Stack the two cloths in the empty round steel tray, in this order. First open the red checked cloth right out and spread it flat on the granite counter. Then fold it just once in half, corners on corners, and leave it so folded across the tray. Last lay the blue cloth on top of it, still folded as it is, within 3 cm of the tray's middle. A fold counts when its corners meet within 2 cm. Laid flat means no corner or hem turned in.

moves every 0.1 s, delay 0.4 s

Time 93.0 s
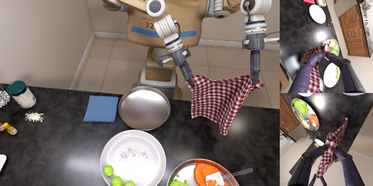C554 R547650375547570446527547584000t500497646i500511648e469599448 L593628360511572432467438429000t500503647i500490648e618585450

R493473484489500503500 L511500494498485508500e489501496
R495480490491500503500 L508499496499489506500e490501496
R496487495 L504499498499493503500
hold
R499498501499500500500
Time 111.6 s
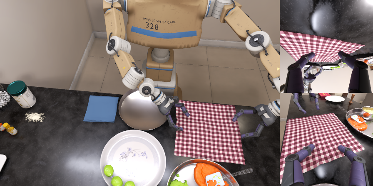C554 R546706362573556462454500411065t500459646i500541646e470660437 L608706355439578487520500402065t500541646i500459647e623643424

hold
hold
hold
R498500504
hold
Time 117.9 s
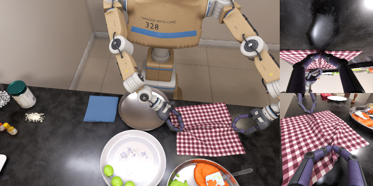C554 R546713361576553463456499410000t500507642i500522645e473661438 L608713355442581489519500402000t500492641i500477644e620649423

R499466505502501505500t500505498i500488497 L499468505499500504500t500497498i500511497
R498464505502500504500 L498465504499500504500
R497460505502499503500t500505497i500488496 L497461502499500504500
R495455506502498502500 L494456500498500505500
R492454507501498502500t500507496i500486495 L491454499498500505500e493489499
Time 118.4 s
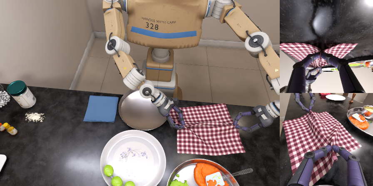C554 R546706362571558461454498411000t500506642i500522645e469660437 L608705355439578487520500402000t500493642i500477645e623642424

R489454508501498502500 L488454498498500505500e491491498
R483456508501498502500t500505497i500488496 L482457499498501505500t500494497i500513496e488493497
R480460508501498502500t500508495i500484494 L479460500499502506500t500492496i500517494e491495498
R480466507501499502500t500507496i500486495 L479466500499501506500t500490494i500521492
R484474507501499502500t500509494i500482493 L484475502499501504500t500492495i500518494
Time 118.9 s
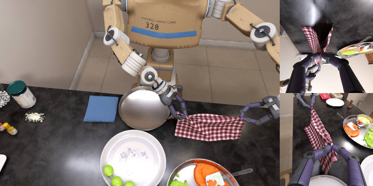C554 R544684363568563464455498411000t500506643i500522645e468646435 L606684353433573485520499402000t500493642i500477645e624633425

R490485506t500505497i500488496 L490486503t500494496i500516495
R496495505 L495495504t500496498i500512497e501501500
L498498504499500501500
Li500512496
hold
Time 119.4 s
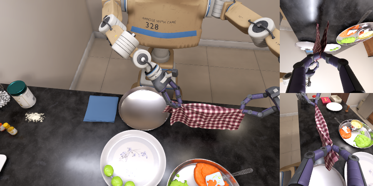C554 R535665364567566466457497410000t500506643i500522645e467631435 L597665351427566485518498402000t500493642i500477645e620628424

hold
hold
R498500504
R498501504
L498499505
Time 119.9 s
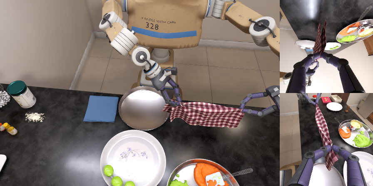C554 R535664365567567467458497409000t500506643i500522645e467629436 L597664351426565485518497402000t500493643i500478646e621627425

hold
hold
hold
hold
hold
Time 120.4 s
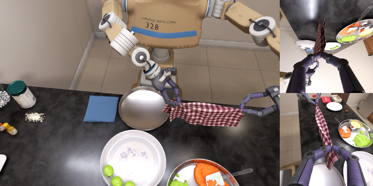C554 R534664365567567467458498409000t500506643i500522645e467630435 L596664351426565485518498402000t500493642i500478646e621627425

hold
hold
hold
hold
hold
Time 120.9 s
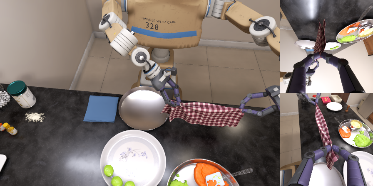C554 R534664365567567467458498409000t500506643i500522645e467630435 L596664351426565485518497402000t500493642i500478646e621627425

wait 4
R496499504 L496498504
R485498504500500501500 L485497504501500498500
R472496503501499501500 L471496503501501496500
R461495502501497502500 L460494503501502494500
R456495502501497503500 L455493502501502494500
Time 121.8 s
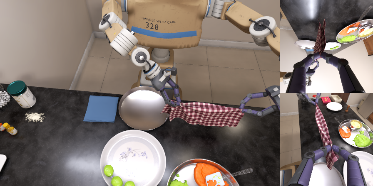C554 R534664365567567467458497409000t500506643i500522645e467630435 L596664351426565485518497402000t500493642i500478646e621627425

R452493503501497503500t500506497i500487496 L452494503501502494500
R448495505502497503500i500488496 L449495505501502495500e463501495
R448498507503497503500 L449496506501502497500t500495497i500513496e464508498
R451504511503497503500t500507496i500485495 L452501508501502498500e470509498
R455500510501497503500t500509495i500483494 L455498508499502499500i500512496e474502500
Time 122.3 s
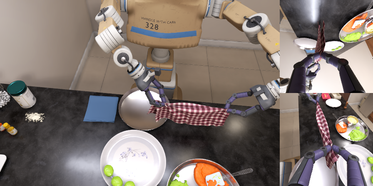C554 R517663363565569470461497408000t500506643i500522645e464623437 L579662349431572488515499401000t500493642i500478646e612623424

R456503510501497503500t500506497i500488496 L455501509499502500500e474506500
R456505509501497503500 L456504509500502500500e475510500
R458507508502497503500 L457507509500502499500e479509500
R467513508502497504500 L467513508t500494496i500515494e486508500
R481520508502497504500 L481520507t500491495i500519493e493509498
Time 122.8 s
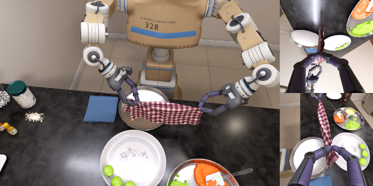C554 R491662364563573475466498406000t500506643i500522645e452618438 L553662351435575492511499401000t500493642i500478646e596622422

R493526509502498503500 L493525508500500500500t500490494i500521492e504506497
R500530511 L500530512t500496498i500512496e513503497
R503531517501499501500e476518502 L503530517500500499500t500494496i500515494
R503529523t500507495i500485495e465524506 L504528523t500491495i500519493
R503528528t500510493i500481492e459531511 L504527527500500498500t500489493i500523491
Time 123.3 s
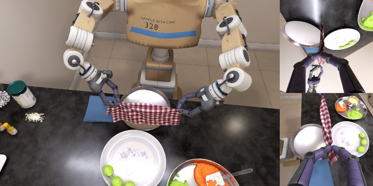C554 R474669367560578481471499404000t500506643i500522645e444619439 L536669353435576494509499400000t500493642i500478645e587624423

R503525528500500501500t500512492i500477491e463530513 L504526528t500487491i500526488
R504526529t500515490i500474488 L504527529t500485489i500530486
R505525530t500517488i500470486 L505526530t500484488i500531485
R505523531t500518487i500469485 L505523531500501500500t500485489i500530486
R504521532t500517488i500470486 L504521531t500488492i500525489
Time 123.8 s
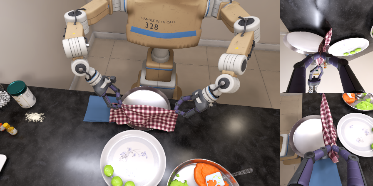C554 R474686376559579482472500404000t500506643i500522645e428630442 L537685362437577494509499400000t500493642i500478645e602624422

R503518530t500518487i500469485 L504518529t500493496i500516494
R503513525t500517488i500470486 L503513525t500496498i500512496
R504510522t500514491i500475489 L503510522
R503509521t500508495i500483494 L503508521
R502507519t500505497i500488496 L503507519
